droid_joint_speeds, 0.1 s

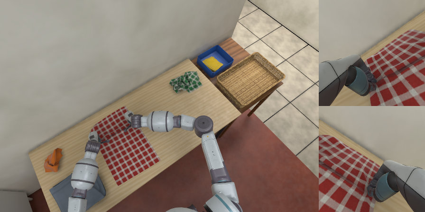R joints 114 30 -94 80 52 -61 63, 927 -88 20, -1 0 -100, 100 -3 -1, 0, tips 20 48 153, 30 58 153, 5 62 154. L joints 106 39 -82 80 53 -59 47, 935 200 21, -1 0 -100, -100 3 1, 0, tips 20 -46 154, 31 -63 155, 7 -62 154. Torso joints 376. Base. Camera 293 4 1500, 38 -21 -90, -56 -83 -4

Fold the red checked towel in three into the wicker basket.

[0.00, 0.00, 0.00, 0.00, 0.00, 0.00, 0.00, 1.00, 0.000, 0.000, 0.000, 0.000, 0.000, 0.000, 0.000, 0.000, 0.000, 0.00, 0.00, 0.00, 0.00, 0.00, 0.00, 0.00, 1.00, 0.000, 0.000, 0.000, 0.000, 0.000, 0.000, 0.000, 0.000, 0.000, 0.000, 0.000, 0.000, 0.00]
